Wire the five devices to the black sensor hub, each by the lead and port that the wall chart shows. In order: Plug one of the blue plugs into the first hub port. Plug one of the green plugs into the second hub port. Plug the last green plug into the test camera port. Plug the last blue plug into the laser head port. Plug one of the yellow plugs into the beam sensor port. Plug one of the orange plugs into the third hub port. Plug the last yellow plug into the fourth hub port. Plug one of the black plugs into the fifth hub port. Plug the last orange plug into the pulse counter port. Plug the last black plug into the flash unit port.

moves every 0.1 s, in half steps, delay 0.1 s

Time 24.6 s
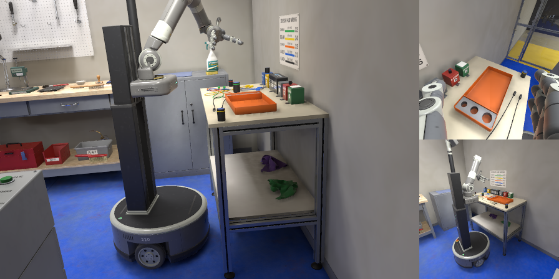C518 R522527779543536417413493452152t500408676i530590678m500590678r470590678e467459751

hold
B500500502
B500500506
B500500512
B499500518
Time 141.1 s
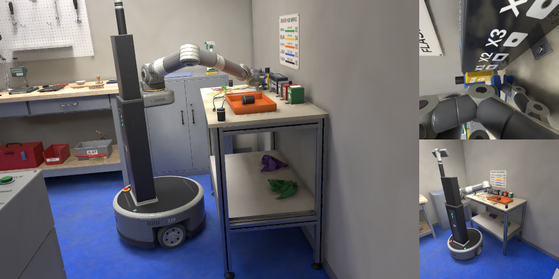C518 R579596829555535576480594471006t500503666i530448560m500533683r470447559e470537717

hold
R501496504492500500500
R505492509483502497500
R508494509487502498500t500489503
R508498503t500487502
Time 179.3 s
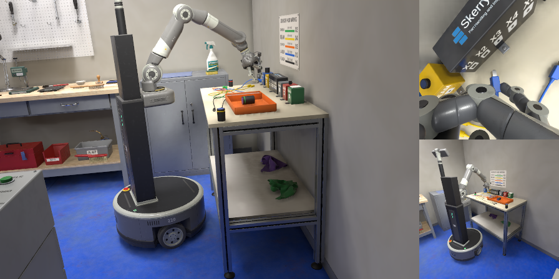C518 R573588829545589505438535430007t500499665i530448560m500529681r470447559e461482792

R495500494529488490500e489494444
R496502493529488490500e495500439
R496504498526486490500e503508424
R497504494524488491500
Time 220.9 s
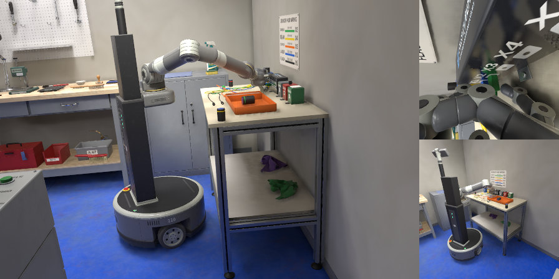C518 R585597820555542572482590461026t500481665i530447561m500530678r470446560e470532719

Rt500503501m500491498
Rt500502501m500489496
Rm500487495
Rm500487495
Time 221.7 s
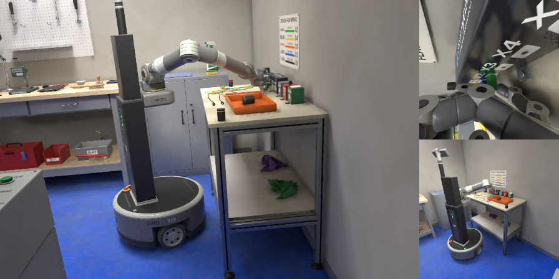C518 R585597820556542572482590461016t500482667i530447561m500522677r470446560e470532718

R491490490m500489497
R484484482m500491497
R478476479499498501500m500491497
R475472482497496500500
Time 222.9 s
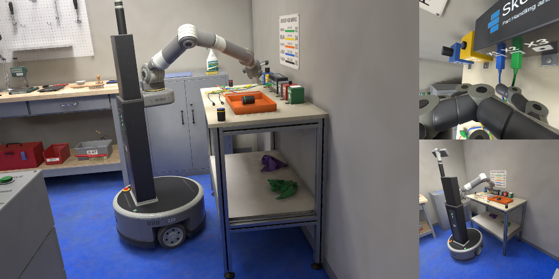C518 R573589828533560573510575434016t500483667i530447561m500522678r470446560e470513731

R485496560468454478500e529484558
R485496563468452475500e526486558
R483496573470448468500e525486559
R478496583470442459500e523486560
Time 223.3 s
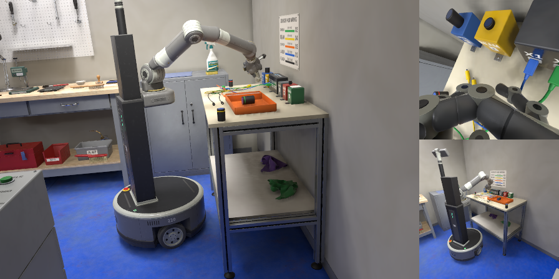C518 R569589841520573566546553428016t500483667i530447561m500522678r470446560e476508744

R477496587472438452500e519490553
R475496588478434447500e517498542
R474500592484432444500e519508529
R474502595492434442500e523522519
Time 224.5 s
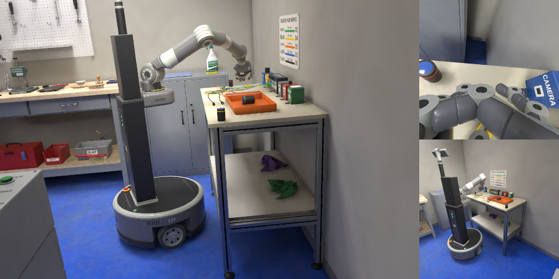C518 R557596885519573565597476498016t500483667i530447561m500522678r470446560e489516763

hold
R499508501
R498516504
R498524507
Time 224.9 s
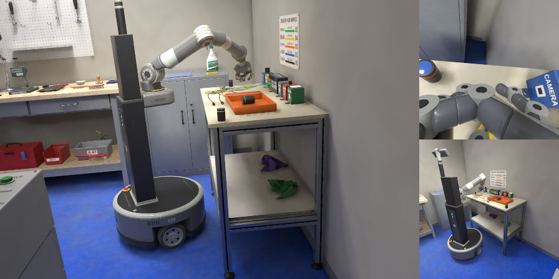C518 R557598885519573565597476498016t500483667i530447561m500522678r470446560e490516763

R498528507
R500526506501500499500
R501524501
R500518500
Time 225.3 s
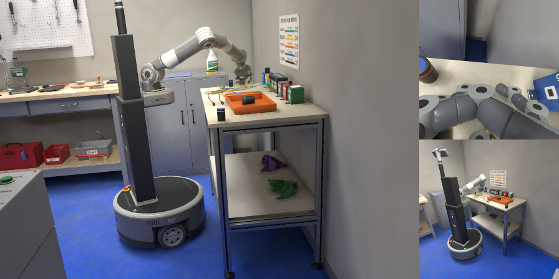C518 R557604886520573566597476497016t500483667i530447561m500522678r470446560e491518764

R500514500
R499508496
R500502489t500501498
R505502476t500500497
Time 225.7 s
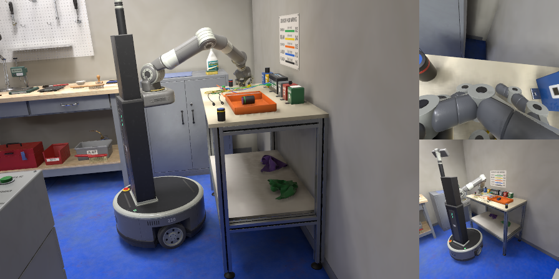C518 R557606886520573566597476497015t500483667i530447561m500522678r470446560e492519764

R507502466t500497497
R507500455t500496498
R508500449t500500499
R509500445t500501501
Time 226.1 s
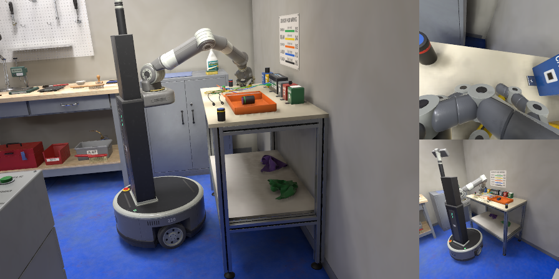C518 R559606877520573566597476497017t500482664i530447561m500522678r470446560e491520759

R512500442t500502502
R509500442t500504498m500501501
R509500445t500503497
R508500452t500499497e490520460
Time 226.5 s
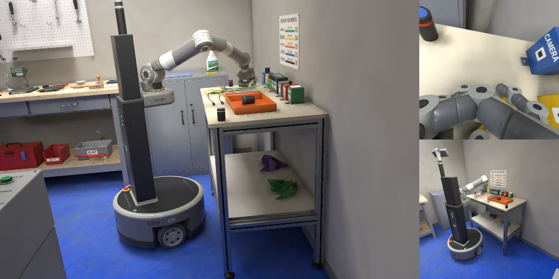C518 R561606865520573566597476497015t500484663i530447561m500523678r470446560e488522749

R509500459t500501497m500499500e491518467
R507502469t500501500m500499499e494508481
R503500483t500501501
R500494497t500500502
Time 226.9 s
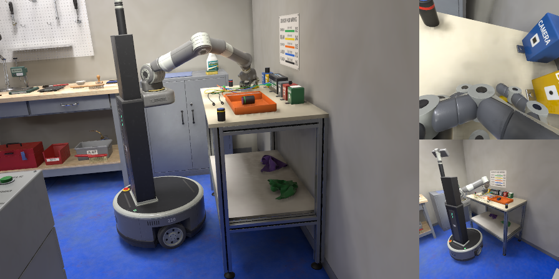C518 R563606857520573566597476497014t500485661i530447561m500522678r470446560e486525742

R498486504t500499502
R498474507t500499502
R500464506t500499502
R500460503t500499502
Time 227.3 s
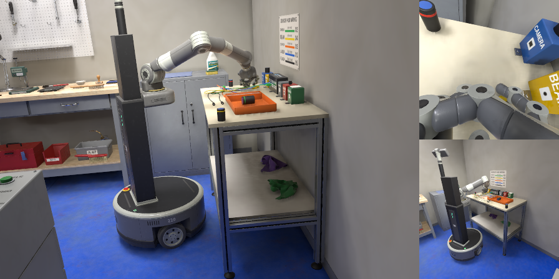C518 R562602857520573566597476497014t500485664i530447561m500522678r470446560e485523742

R500464500t500499502
R499478501t500499502
hold
hold
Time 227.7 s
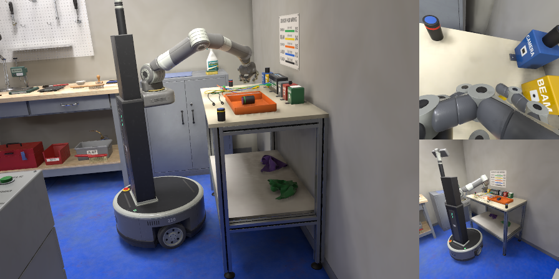C518 R562596858520573566597476497016t500483666i530447561m500522678r470446560e483519743

hold
R495480486
R484458471
R455446468500498506500
R426446479497498511500e451458474
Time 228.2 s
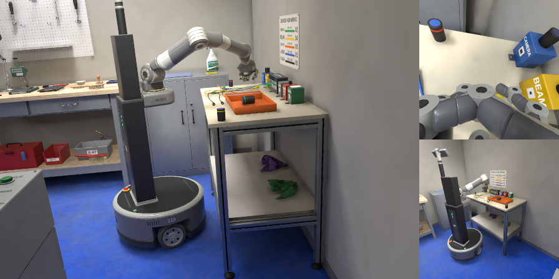C518 R561591854520573566597476497016t500483667i530447561m500522678r470446560e480517741

R404468505494498517500
R390490528492498521500
R384502539492496524500
R387508539493496522500
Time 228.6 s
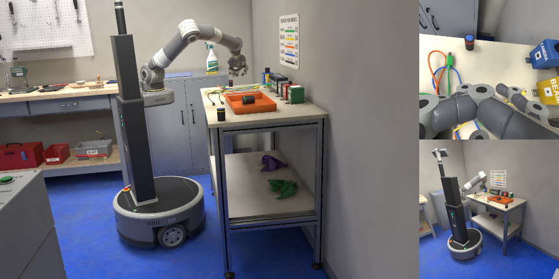C518 R541584855511577563599487499016t500483667i530447561m500522678r470446560e470506739

R414522539497498517500e499486517
R443538536497498511500e515500519
R471542527e519506518
R486530521e518508513
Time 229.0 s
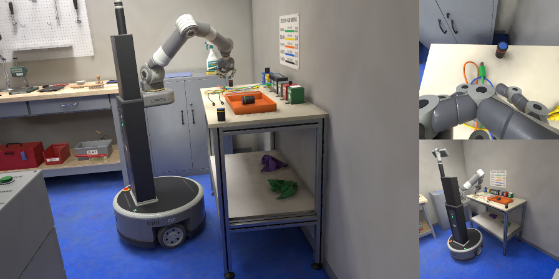C518 R521589863501580560600499500016t500483667i530447561m500522678r470446560e469501743

R495516510e511506506
R499506501
hold
hold
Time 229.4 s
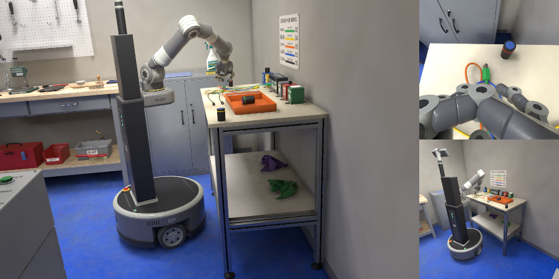C518 R519593865500580560600500501016t500483667i530447561m500522678r470446560e472502745

R498508513500502497500
R496518525502504496500
R494526532502504496500
R493530531500504494500
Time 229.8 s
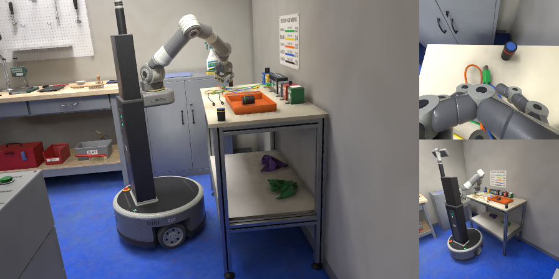C518 R519595868502580560600498499016t500483667i530447561m500522678r470446560e472502747

R493530525500504492500
R494526517502504493500
R497520508502504496500
R498516504500504497500
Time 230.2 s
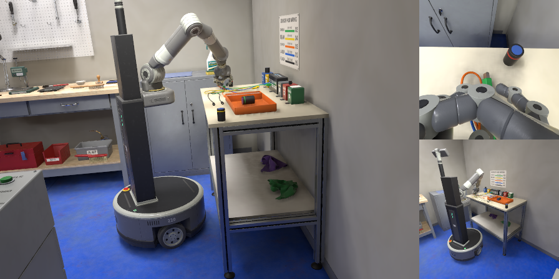C518 R517602874507579561600494497016t500483667i530447561m500522678r470446560e474500754

R500512503
R500508503
R501506499
R499504499
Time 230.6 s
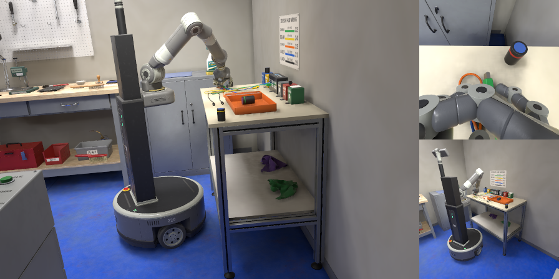C518 R517605875509579561600493495016t500483667i530447561m500522678r470446560e474499757

hold
R500502500m500500501
hold
hold
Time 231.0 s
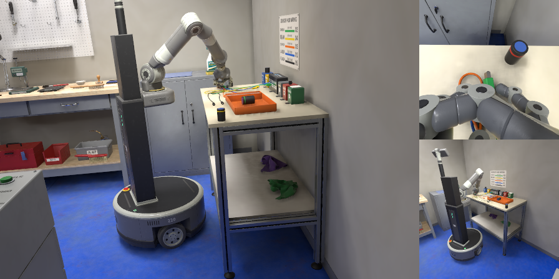C518 R517605874509579561600492495016t500483667i530447561m500522678r470446560e474499757

Rm500501501
Rt500512499
Rt500515498m500492500
Rm500491500
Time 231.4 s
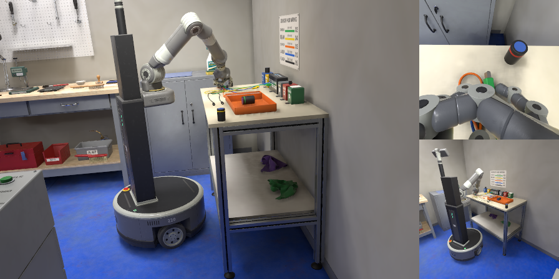C518 R517605874509579561600492495014t500485667i530447561m500522678r470446560e474499757

Rt500518493m500491500
Rt500522488m500488499
Rt500523487m500485496
Rm500482495
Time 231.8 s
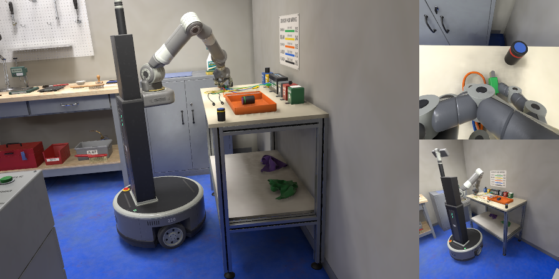C518 R517604874509579561600492495007t500496666i530447561m500526682r470446560e474498757

Rt500516490
Rt500511492
Rt500506494
Rt500502496
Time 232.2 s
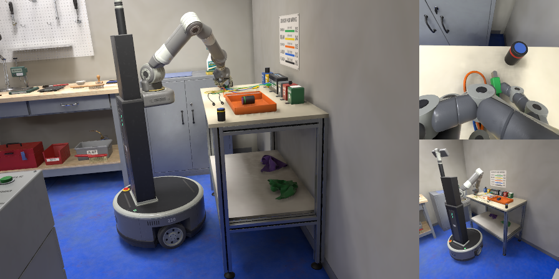C518 R517604874510579561600492495007t500499666i530447561m500529682r470446560e474498757

hold
hold
Rt500505495m500492497
Rt500506495m500483496
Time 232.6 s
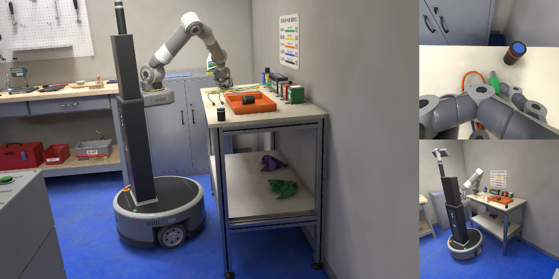C518 R518605874510579561600491495007t500496666i530447561m500527682r470446560e474499757

Rt500507494m500483496
Rt500508494m500483496
Rt500510493
Rt500511492
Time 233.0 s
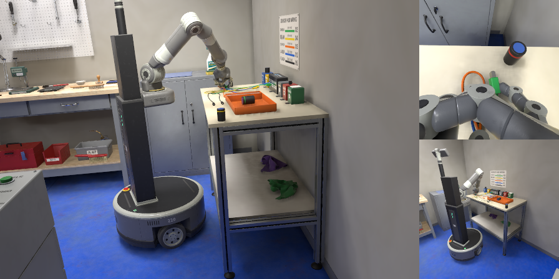C518 R518605874510579561600491495007t500497664i530447561m500527682r470446560e474499757

Rt500512492
Rt500513491
Rt500514490
Rt500515490
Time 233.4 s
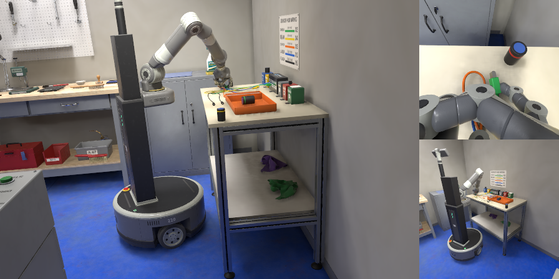C518 R517605874510579561600492495007t500498663i530447561m500528682r470446560e474498757

Rt500515490
hold
hold
R500502500
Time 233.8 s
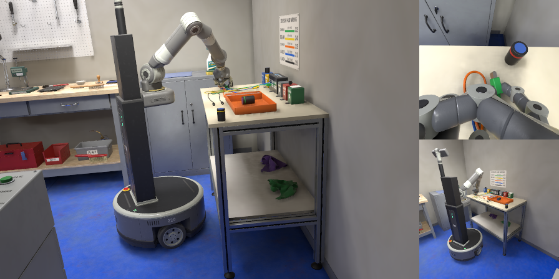C518 R517604874510579561600492495006t500501662i530447561m500531682r470446560e474498757

R496494501
R490482504500498500500
R480472505500494500500t500494505
R466470507501484499500t500490507
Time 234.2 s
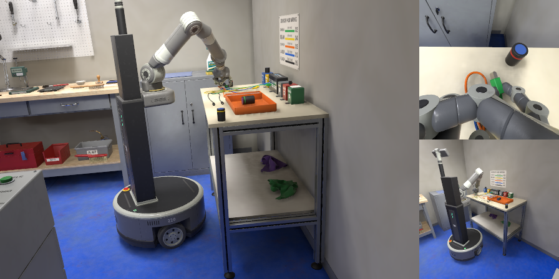C518 R516603875509579561600492495005t500505659i530447561m500533683r470446560e473497756

R454474507502474496500t500487507
R445484505503466494500t500492502m500483495
R437492506505460493500t500500497e523550457
R436496505506460495500t500507495m500488497e526554460
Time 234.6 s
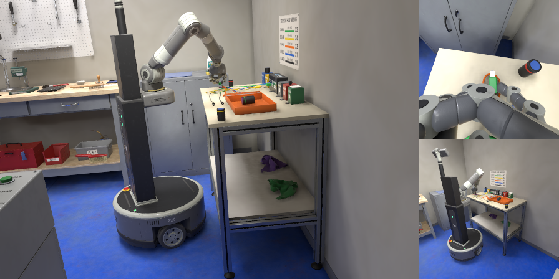C518 R506597876501578562598489513008t500491667i530447561m500522681r470446560e472500750

R433498502507460496500
R431500501506464497500
R432500500504468496500
R429498497503474497500
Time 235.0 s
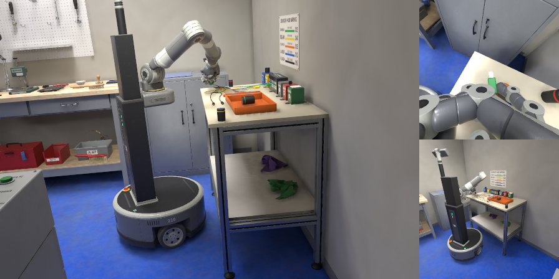C518 R491597876485576564590483541008t500492665i530447561m500523682r470446560e477510743

R428498496503480500500
R427498497503484500500m500486496
R427496497503490500500
R436496496m500485496e487490495
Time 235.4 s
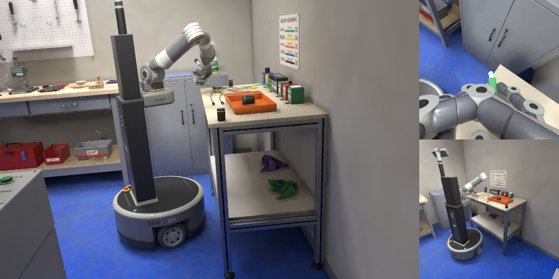C518 R475596875476574562581480555008t500492665i530447561m500523682r470446560e476511741

R448496497e489490497
R462498497500498503500
R473500498m500484495
R486498499
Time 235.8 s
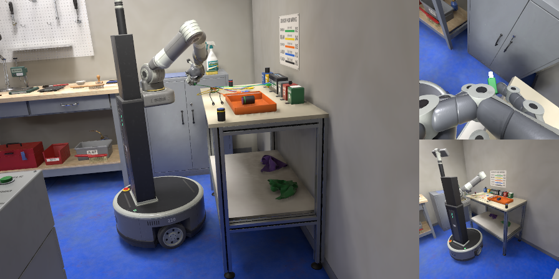C518 R463595875475574562580480556008t500492665i530447561m500523682r470446560e473508740

hold
hold
hold
hold
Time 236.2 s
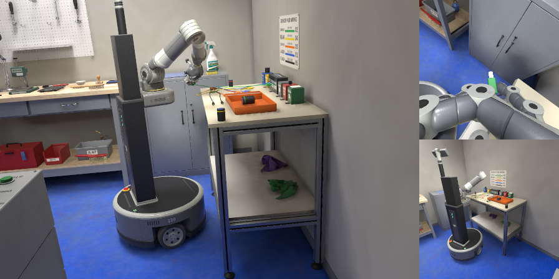C518 R461595874474574562580480556008t500492665i530447561m500523682r470446560e473508740

Rt500509498m500493497
Rt500514495m500484495
Rm500483494
Rt500511495m500480494
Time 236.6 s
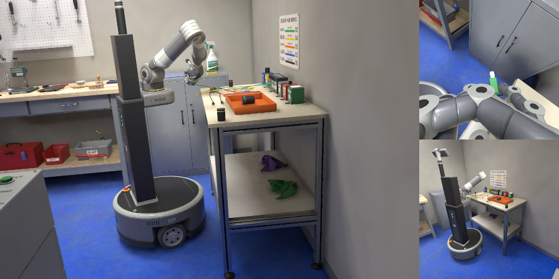C518 R461595874474574562580481557007t500495666i530447561m500525683r470446560e473508740

Rm500479493
hold
hold
hold
hold
